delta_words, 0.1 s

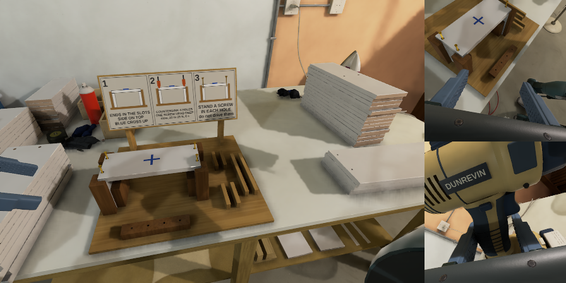R 657 94 459, 47 13 87, 65 62 -44, 50. L -305 259 240, 56 71 43, 60 1 -80, 80. Base. Head -22 36. Camera 513, 0 58 81, 100 0 0

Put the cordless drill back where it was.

R left 1 up 4 near 2 tipright 1 close 10 L left 1 near 1 tipaway 0 B489475541 E500500
